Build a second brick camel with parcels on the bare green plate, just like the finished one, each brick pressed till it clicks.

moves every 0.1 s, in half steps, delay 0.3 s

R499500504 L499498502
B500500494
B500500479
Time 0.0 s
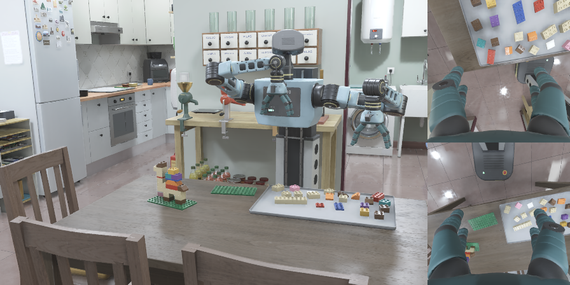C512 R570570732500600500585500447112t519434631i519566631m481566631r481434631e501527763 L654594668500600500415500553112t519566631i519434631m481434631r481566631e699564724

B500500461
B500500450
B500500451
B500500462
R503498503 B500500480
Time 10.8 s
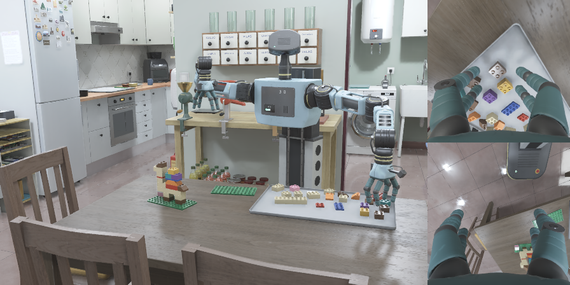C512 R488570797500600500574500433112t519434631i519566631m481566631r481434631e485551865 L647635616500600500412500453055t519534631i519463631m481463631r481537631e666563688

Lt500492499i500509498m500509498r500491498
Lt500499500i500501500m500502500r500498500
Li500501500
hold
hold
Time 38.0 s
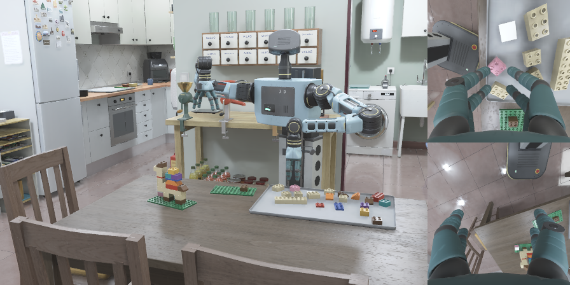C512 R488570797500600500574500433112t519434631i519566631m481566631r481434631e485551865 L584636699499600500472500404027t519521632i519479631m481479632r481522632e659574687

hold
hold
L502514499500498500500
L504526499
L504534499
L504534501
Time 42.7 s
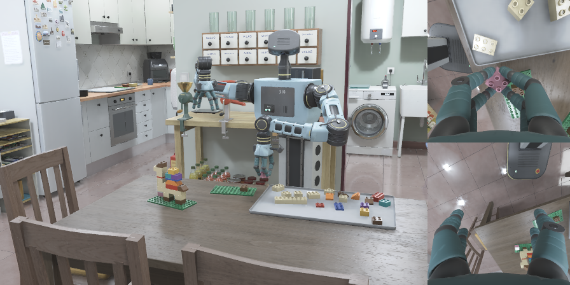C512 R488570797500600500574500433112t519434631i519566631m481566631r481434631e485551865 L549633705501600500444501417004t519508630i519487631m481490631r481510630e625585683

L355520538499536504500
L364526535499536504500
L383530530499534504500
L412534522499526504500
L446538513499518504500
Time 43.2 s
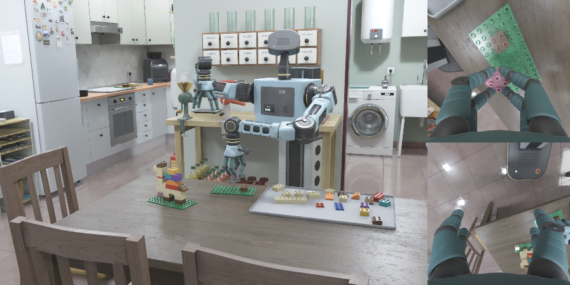C512 R488570797500600500574500433112t519434631i519566631m481566631r481434631e485551865 L514636714502600500423502437004t520507630i519488630m481490630r481510630e588583697

L474536505499510504500
L492530500
L499518498t498475484i501540469m501539469r501461469
L502508499t498480488i501535476m501534476r501466476
Lt498483491i501531481m501530481r501470481
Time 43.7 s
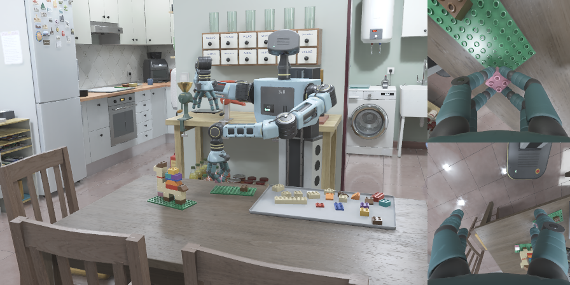C512 R488570797500600500574500433112t519434631i519566631m481566631r481434631e485551865 L502643718501600500415501448004t520507630i519488630m481490630r481510630e577582708

Li501531481m501530481r501470481
Li501532480m501530481r501470481
hold
L502500501500504500500
L500506500500516500500
L500510500500528500500
L500510500500526500500
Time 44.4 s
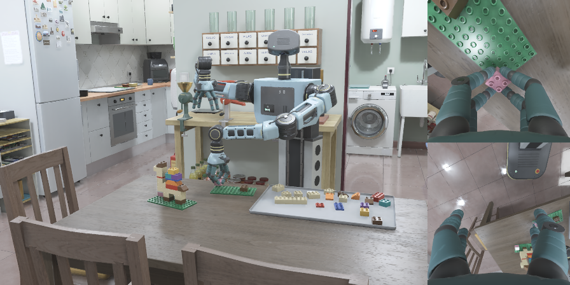C512 R488570797500600500574500433112t519434631i519566631m481566631r481434631e485551865 L502645718500600500415500448005t519508630i519488630m481490631r481510630e577582708

L502508501
hold
L502502499
L504502499t499479488i501535476m501533477r501467477
Lt499477486i501538472m501537473r501463473
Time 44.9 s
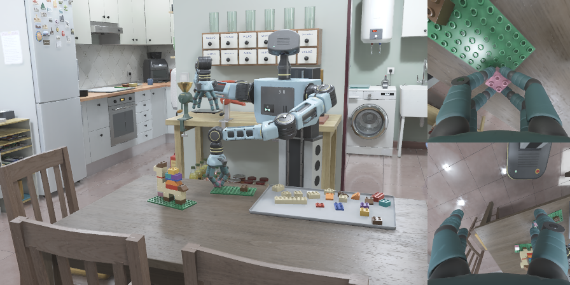C512 R488570797500600500574500433112t519434631i519566631m481566631r481434631e485551865 L501646717500600500408500460005t519508630i519488630m481490631r481510630e577582709

L506502502t499474484i501541468m501539469r501461469
L503502503i501541468m501539469r501461469
L501502502i501540468m501539469r501461469
L499500502t498479488i501535475m501534476r501466476
L500500500t498480489i501534477m501533477r501467477
L502502499t498477487i501537473m501536473r501464473
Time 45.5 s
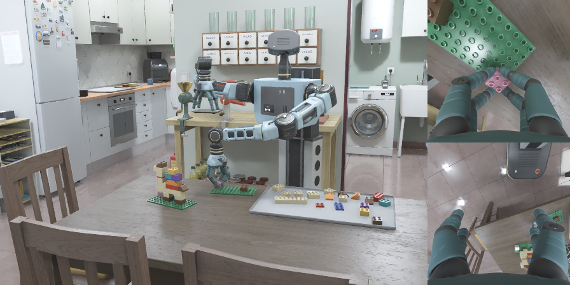C512 R488570797500600500574500433112t519434631i519566631m481566631r481434631e485551865 L501647718500600500408500461004t519508630i519488630m481490630r481510630e577582709

L504506499t498474484i501541468m501539469r501461469
L504510499i501541468m501539469r501461469
L504514499i501540468m501539469r501461469
L504516499i501540469m501539469r501461469
L504514499i501540469m501539469r501461469
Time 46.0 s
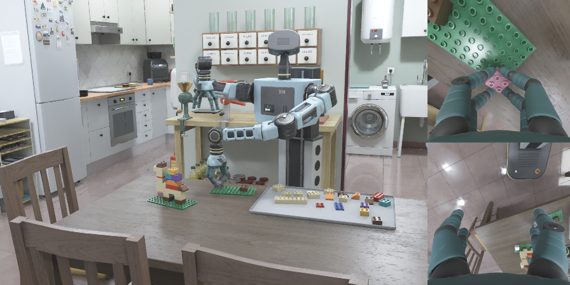C512 R488570797500600500574500433112t519434631i519566631m481566631r481434631e485551865 L501647718500600500408500460004t519508630i519488630m481490630r481510630e577582709

Li501540469m501539469r501461469
L502516499i501540468m501539469r501461468
L502514499i501540468m501539469r501461468
L504508499t499473482i500539470r500461469
L504502499
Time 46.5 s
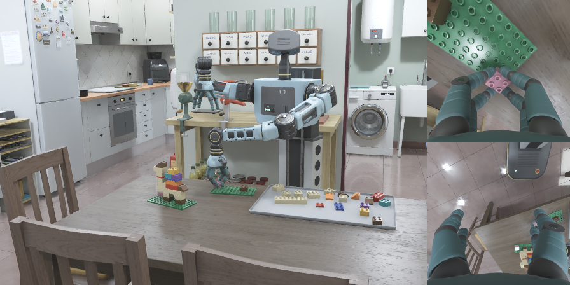C512 R488570798500600500574500433112t519434631i519566631m481566631r481434631e485551865 L501648718500600500408500461004t519508630i519488630m481490630r481510630e576582709

L504500499
hold
hold
hold
Lt499486492i500523488m500523487r500477487
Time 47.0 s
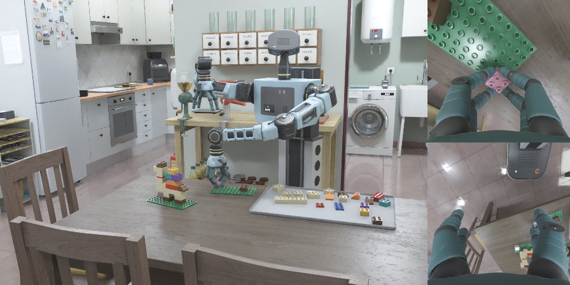C512 R488570797500600500574500433112t519434631i519566631m481566631r481434631e485551864 L501648718501600500408500461003t519508630i519488630m481490630r481510630e576582709

Lt499500500i500501500m500499500r500499500
Lt500502500i500498500m500498500r500502500
Lt500503500i500496500m500496500r500504500
Lt500509500i500491500m500492500r500508500
Lt499512500i500490500m500490500r500510500
Lt499512500i500489500m500489500r500509500
Lt499508501i500493501m500494500r500504500
Li500501500m500499500
Lt500502501i500503500m500504500r500496500
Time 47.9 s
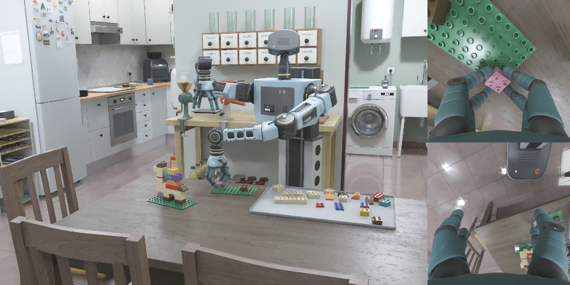C512 R488570797500600500574500433112t519434631i519566631m481566631r481434631e485551865 L501648718501600500408500460023t519518630i519479630m481481631r481520631e577583709

Lt500490497i500518494m500519494r500481493
Lt500480492i500530486m500531485r500468485
Lt500480491i500529485m500529484r500469483
Lt500508503i500490504m500489504r500510503
Lt500511504i500487505m500485505r500513504
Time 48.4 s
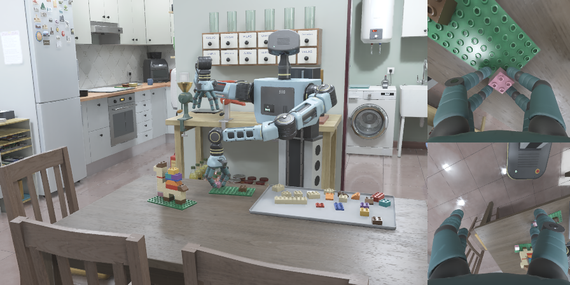C512 R488570797500600500574500433112t519434631i519566631m481566631r481434631e485551865 L501648718500600500408500460016t519517629i519485629m481486629r481515629e577583709

Lt500512505i500485506m500484506r500514505
Lt500507503i500490503m500489503r500508503
Lt500501501i500498501m500498501r500501501
Lt500498499i500502499m500503499r500498499
Lt500497499r500497499
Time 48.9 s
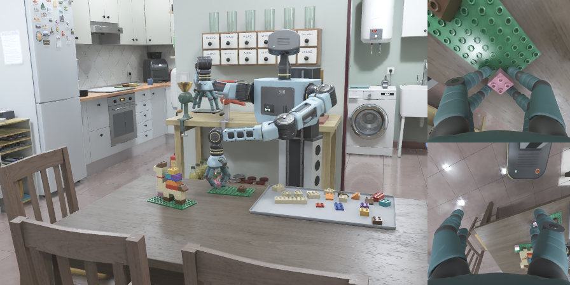C512 R488570797500600500574500433112t519434631i519566631m481566631r481434631e485551865 L501648718500600500408500460031t519524632i519477632m481476632r481524632e577583709

Li500502499
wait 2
L502486501t500508500i500493500m500492500r500508500
L502472499
L510452495501494502500i500493500m500493500r500507500
L522438483501486502500
L549432460505466504500
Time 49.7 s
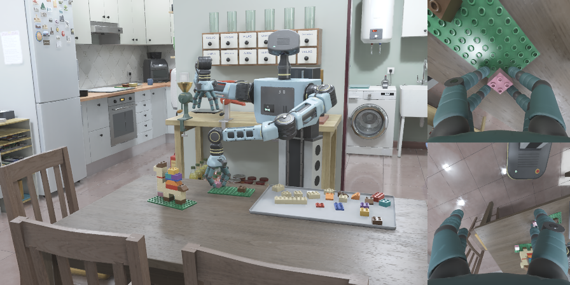C512 R488570797500600500574500433112t519434631i519566631m481566631r481434631e485551865 L501646718500600500408500461036t519527631i519474631m481474631r481526631e577582708

L579434436509446505500
L607446413512434508500e615516413
L623456401512430508500e637520419
L629468394510432509500
L632476393508434509500
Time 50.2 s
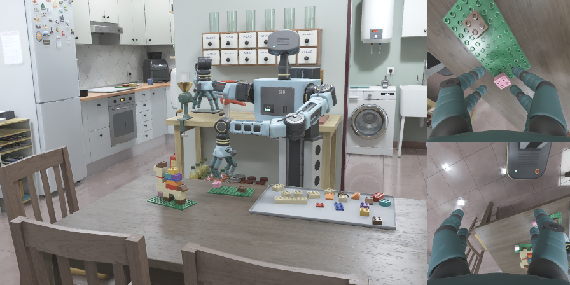C512 R488570797500600500574500433112t519434631i519566631m481566631r481434631e485551865 L512633708496600504422499437042t519529631i519471631m481471631r481529631e590581694

L634482394508438509500
L634486394506440508500
L634490394505440510500
L634492394503440509500
L634494392503442509500
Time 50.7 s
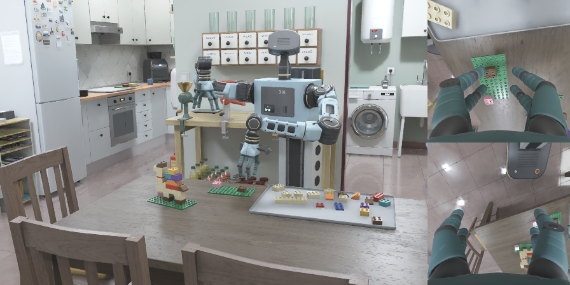C512 R488570797500600500574500433112t519434631i519566631m481566631r481434631e485551865 L536628688486599506456499410042t519529631i519471631m481471631r481529631e616583684

L634496394502442509500
L631498395499442510500
L631498397499442510500
L631500395497444510500
L631502395497444510500
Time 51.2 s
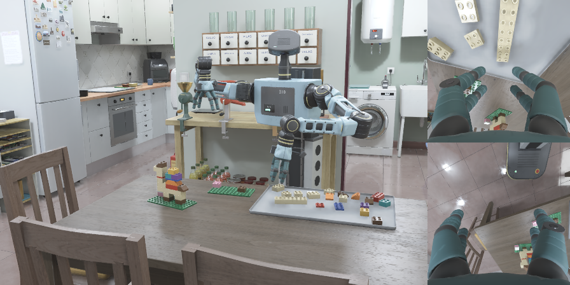C512 R488570797500600500574500433112t519434631i519566631m481566631r481434631e485551865 L564626664477597500499500400042t519529631i519471631m481471631r481529631e648578683

L629504394495442509500
L629504396495442511500
L629506396493440510500
L631506397491440508500
L628508398491438508500
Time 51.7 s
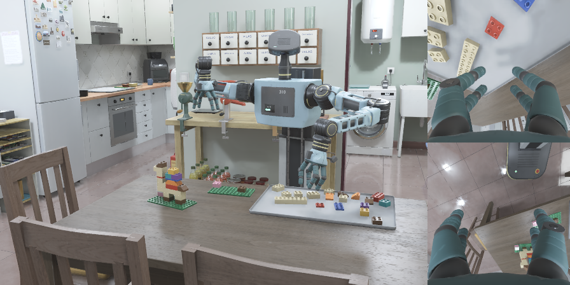C512 R488570797500600500574500433112t519434631i519566631m481566631r481434631e485551865 L591627641472595488540500409042t519529631i519471631m481471631r481529631e668566690

L628512398489436507500
L626516400488432507500
L621518402488432507500
L603518420488436505500
L579520438489446503500
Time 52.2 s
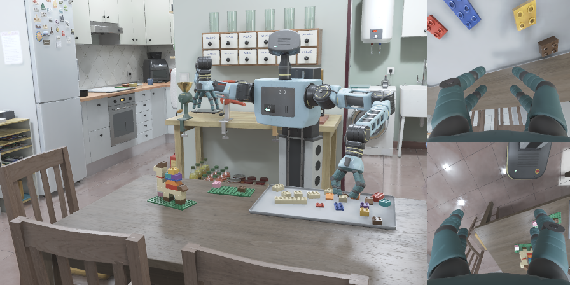C512 R488570797500600500574500433112t519434631i519566631m481566631r481434631e485551865 L621629615476592468580500440042t519529631i519471631m481471631r481529631e674558694

L552522459491460502500
L530526476494474500500
L515524490496486499500
L504520499498494499500
L501512502
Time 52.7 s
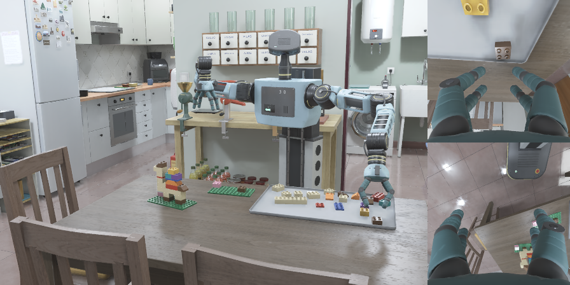C512 R488570797500600500574500433112t519434631i519566631m481566631r481434631e485551865 L638634601487589455596500473042t519529631i519471631m481471631r481529631e673561693

hold
hold
hold
hold
hold
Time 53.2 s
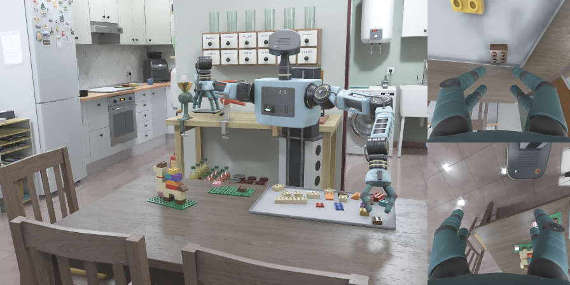C512 R488570797500600500574500433112t519434631i519566631m481566631r481434631e485551865 L638637600489588454597500476042t519529631i519471631m481471631r481529631e672563693

L498498501
L497496503
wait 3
L501514502
L503528503500498500500
L503540503
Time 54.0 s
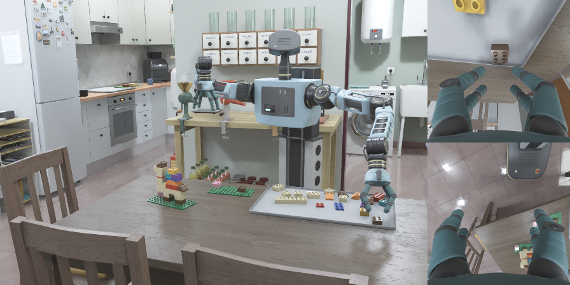C512 R488570797500600500574500433112t519434631i519566631m481566631r481434631e485551865 L638637601489588454597500476042t519529631i519471631m481471631r481529631e672563693

L501540502
L501532502
L501524502
L501512502
hold
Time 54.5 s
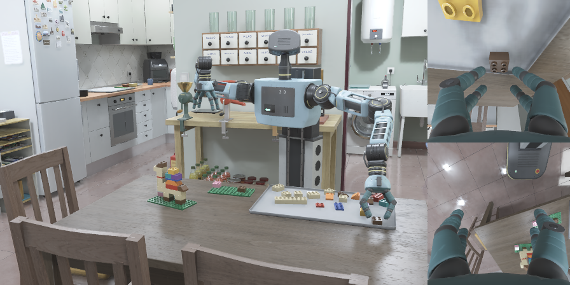C512 R488570797500600500574500433112t519434631i519566631m481566631r481434631e485551865 L638643601489588454597500476042t519529631i519471631m481471631r481529631e671566692

L499500502
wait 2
Lt500494500i500506500m500507500r500494500
Lt500487500i500512500m500513500r500488500
Lt500487500i500512500m500513500r500487500
Lt500487500i500512500m500513500r500487500
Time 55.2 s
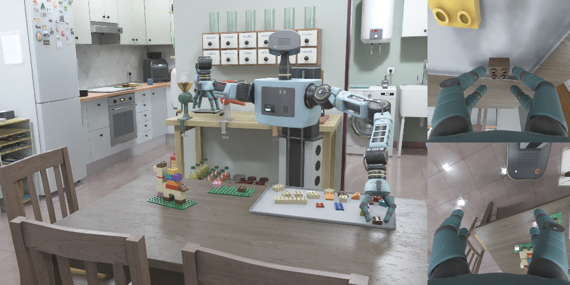C512 R488570797500600500574500433112t519434631i519566631m481566631r481434631e485551865 L638646601489588454597500476042t519529631i519471631m481471631r481529631e670567692

Lt500494498i500510497m500508497r500492497
Lt500483492i500529487m500522489r500478489
Lt500473484i500543473m500533476r500467477
Lt500470483i500545470m500532476r500468477
L501496502t500468483i500547469m500528479r500472479
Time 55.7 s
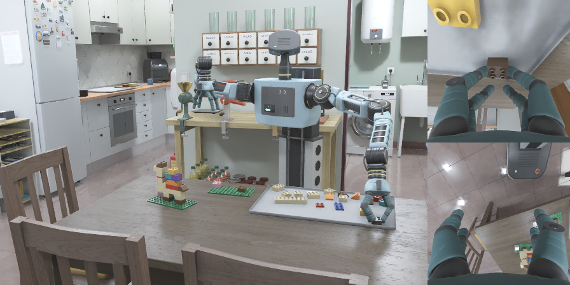C512 R488570797500600500574500433112t519434631i519566631m481566631r481434631e485551865 L638646601489588454597500476027t519520632i519477633m481487630r481513630e670567692

L501486502
L498474506500502500500i500546469
L482464518500510500500
L461460532500522500500
L430462559500534500500
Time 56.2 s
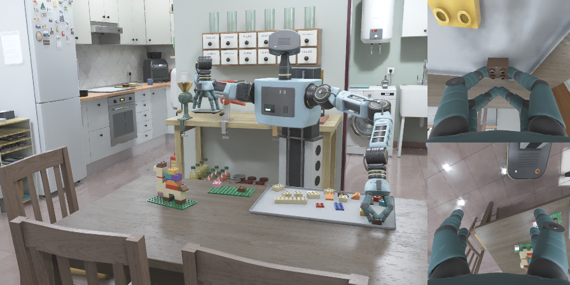C512 R488570797500600500574500433112t519434631i519566631m481566631r481434631e485551865 L638645601489588454597500476024t519519630i519478632m481496626r481505626e670566692

L405464580500542500500
L388470596500546500500
L380474602500546500500
L378478603502544501500
L378480602502544501500
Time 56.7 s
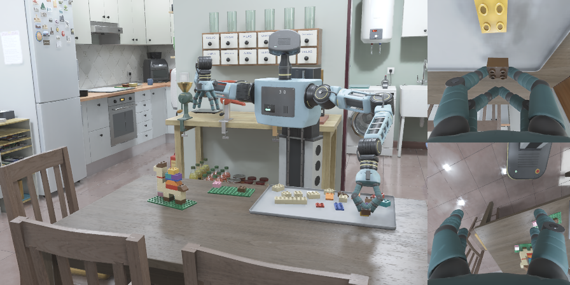C512 R488570797500600500574500433112t519434631i519566631m481566631r481434631e485551865 L628638609482588456592499461024t519519630i519478632m481496626r481505626e674560694

L376484601501542502500
L376486603501542502500
L376488603501540502500
L376488603502540501500
L376488601500540500500e461554476
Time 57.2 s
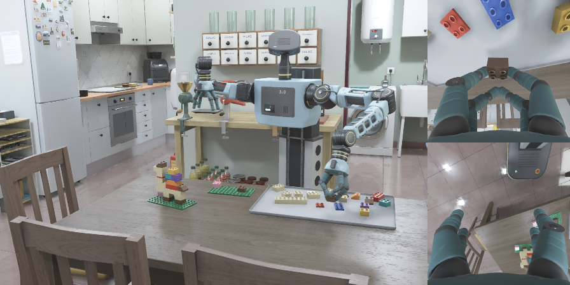C512 R488570797500600500574500433112t519434631i519566631m481566631r481434631e485551864 L600633633468588465573499431024t519519630i519478632m481496626r481505626e675558695

L376490601500540500500
L376492601499538502500
L378494602501538502500
L378496602501538502500
L378496602500540500500
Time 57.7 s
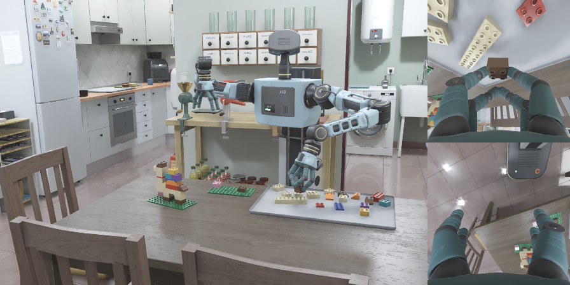C512 R488570797500600500574500433112t519434631i519566631m481566631r481434631e485551865 L573631655460589476550499413024t519519630i519478632m481496626r481505626e666570690

L378498602500540500500e397562482
L378500602500540500500e389554486
L379504600499540502500e383546493
L379508600499542502500t500469485i500547468
L379514600501544502500
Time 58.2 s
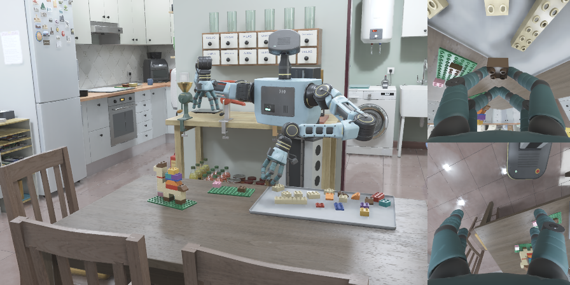C512 R488570797500600500574500433112t519434631i519566631m481566631r481434631e485551865 L547630677455589489523500403024t519519630i519478632m481496626r481505626e645585686

L384520597500546500500
L397526586500544500500
L417532569499540502500
L445540546501530502500
L472544525
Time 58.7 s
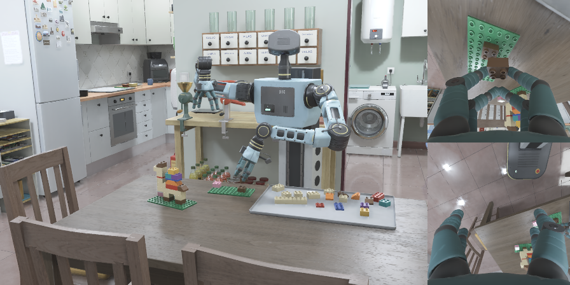C512 R488570797500600500574500433112t519434631i519566631m481566631r481434631e485551865 L520633699454589504490500400024t519519631i519479632m481496626r481505626e619592688

L491536508
L499526502
L502514501
hold
hold
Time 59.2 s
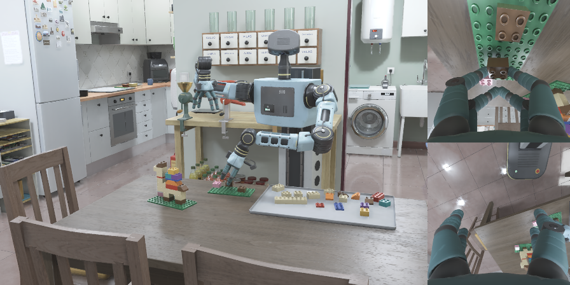C512 R488570797500600500574500433112t519434631i519566631m481566631r481434631e485551865 L511641707455588512474500403024t519519631i519479632m481496626r481505626e612594691

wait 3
L502498499
L505500497
hold
hold
L504498499
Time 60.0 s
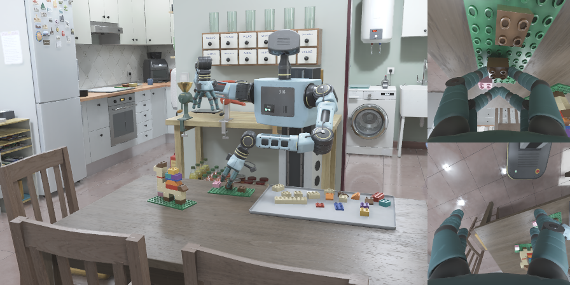C512 R488570797500600500574500433112t519434631i519566631m481566631r481434631e485551865 L511643707455588512474500403024t519519631i519479632m481496626r481505626e612595692

hold
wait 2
L500494500500504500500
L498488499500508500500
L493480496500512500500
L492478493500516500500
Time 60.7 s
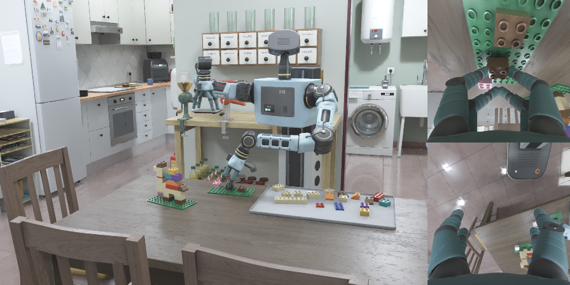C512 R488570797500600500574500433112t519434631i519566631m481566631r481434631e485551865 L511643707455588512474500403024t519519631i519479632m481496626r481505626e612595692

L493492496t500470485i500547467
L498508499
L500514500
L502512501
hold
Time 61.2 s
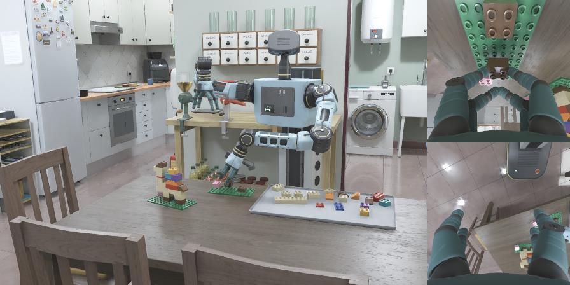C512 R488570797500600500574500433112t519434631i519566631m481566631r481434631e485551865 L509641706456588516466500406024t519519631i519479632m481496626r481505626e610593691

hold
hold
hold
L502506499500502500500
L502510499
L502512499
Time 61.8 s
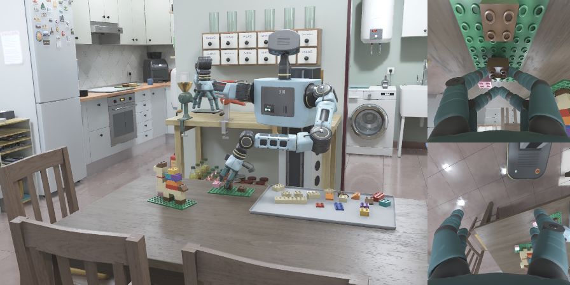C512 R488570797500600500574500433112t519434631i519566631m481566631r481434631e485551865 L509642706456588516466500406024t519519631i519479632m481496626r481505626e610594692

hold
L501502502
L499502502
L500502500
L501500496
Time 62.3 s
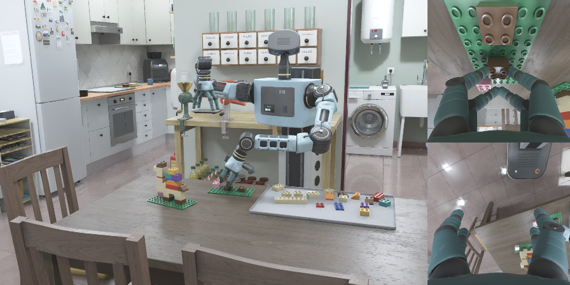C512 R488570797500600500574500433112t519434631i519566631m481566631r481434631e485551865 L509644706456588517465500406024t519519631i519479632m481496626r481505626e610594692

L505500497
L506500500
L505500504
hold
L501500502
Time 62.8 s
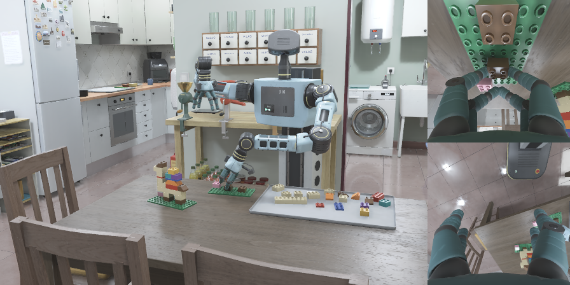C512 R488570797500600500574500433112t519434631i519566631m481566631r481434631e485551865 L509644706456588517465500406024t519519631i519479632m481496626r481505626e610594692

L500502500
L500506500i501547466
L500510500
L502514501
L502518499
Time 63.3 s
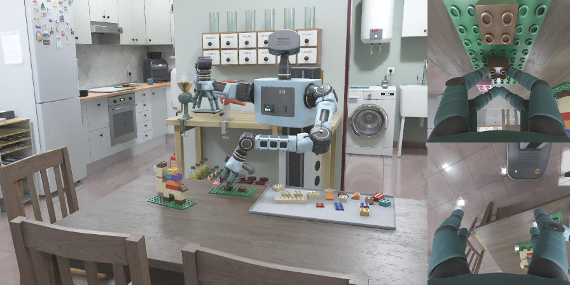C512 R488570797500600500574500433112t519434631i519566631m481566631r481434631e485551865 L509644706456588517465500406024t519519631i519479632m481496626r481505626e610595692

L502518499
hold
L500516500
Lt500468483i500545471
L500508500
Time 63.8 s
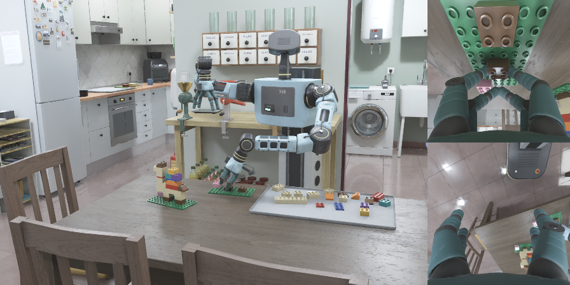C512 R488570798500600500574500433112t519434631i519566631m481566631r481434631e485551865 L509645706456588517465500406024t519519631i519479631m481496626r481505626e610595692

L500500500
L500498500
hold
L502500501
hold
hold
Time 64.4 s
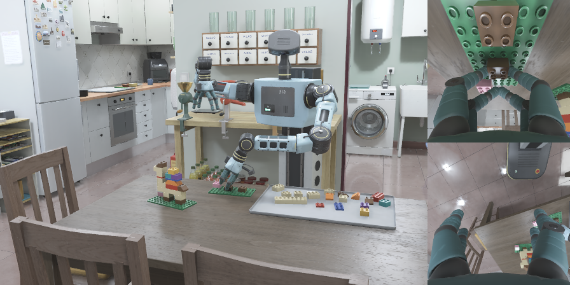C512 R488570797500600500574500433112t519434631i519566631m481566631r481434631e485551865 L509645706457589517465501406024t519519630i519479631m481496626r481505626e610595692

hold
L502500501e498486491
L502500501499500502500e497464476
Le493444467
Le489434466
Le484430468
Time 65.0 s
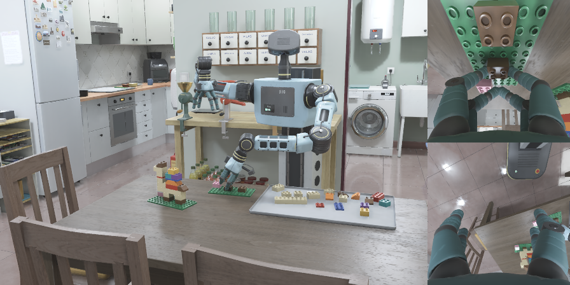C512 R488570797500600500574500433112t519434631i519566631m481566631r481434631e485551865 L509645706456588517465500406024t519519630i519479631m481496626r481505626e610593691

Le483426472
Le485444481
hold
L502500499
hold
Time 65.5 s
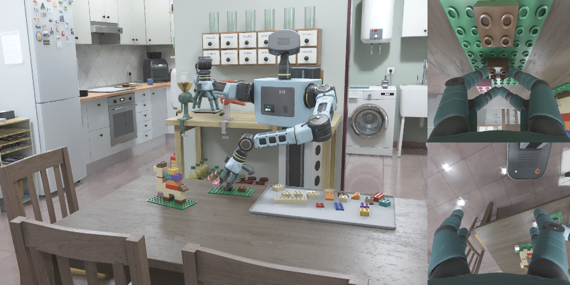C512 R488570797500600500574500433112t519434631i519566631m481566631r481434631e485551865 L509645706456588517465500406024t519519630i519479631m481496626r481505626e608581685

hold
Lt500481492i500529487m500516490r500483490
Lt500498499i500503499m500502499r500498499
Lt500502500i500498500m500498500r500502500
Lt500504500i500496500m500496500r500504500
Lt500509500i500492500m500486502r500513502
Lt500512500i500490499m500482503r500518503
Lt500507501i500494500m500482504r500518504
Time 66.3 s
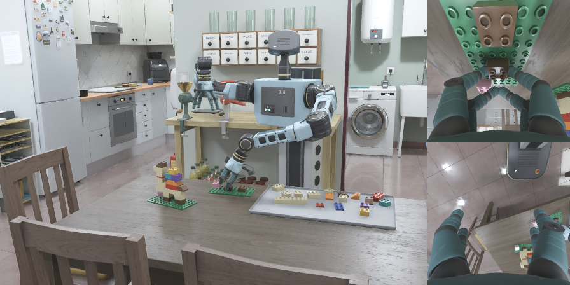C512 R488570797500600500574500433112t519434631i519566631m481566631r481434631e485551865 L509645706456588517465500406029t519521631i519476631m481493626r481507627e607577684

Li500499500m500487503r500513503
Lt499499500m500492502r500508502
hold
hold
Lm500498500
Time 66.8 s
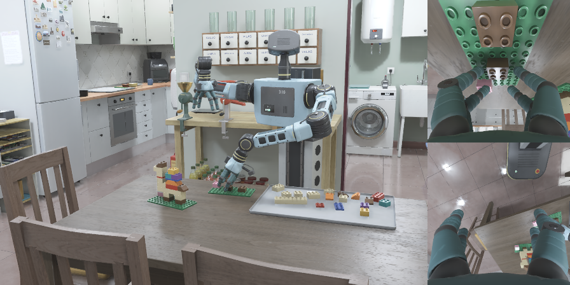C512 R488570797500600500574500433112t519434631i519566631m481566631r481434631e485551865 L509645706456588517465500406046t519531631i519468631m481474630r481526630e607577684

Lr500501500
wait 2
L502486501
L504474499
L514458496501492498500
L532448491499482496500
L572448475497466489500
